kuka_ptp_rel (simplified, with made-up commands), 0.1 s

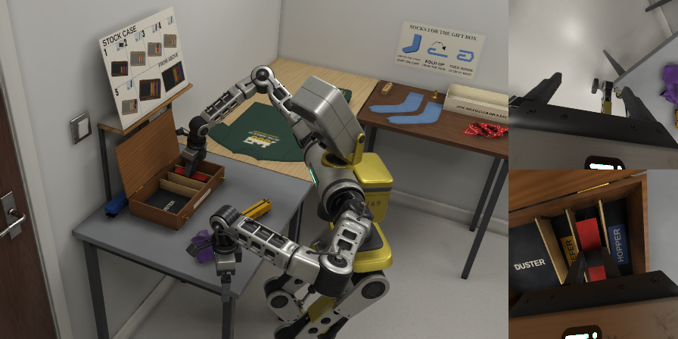R joints -45 134 22 97 108 -53 63, 484 -367 66, 17 -10 -98, -54 -84 0, 31. L joints 111 64 -99 103 101 -98 39, 424 315 161, 0 0 -100, 0 -100 0, 110. Torso joints 322. Base. Camera 548 1336 1199, -15 -82 -55, -99 14 6

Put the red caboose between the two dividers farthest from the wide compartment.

R: PTP_REL {A1 -0.05, A2 0.00, A3 -0.03, A4 0.00, A5 -0.06, A6 0.08, A7 0.05}
R: GRIP(45.6)
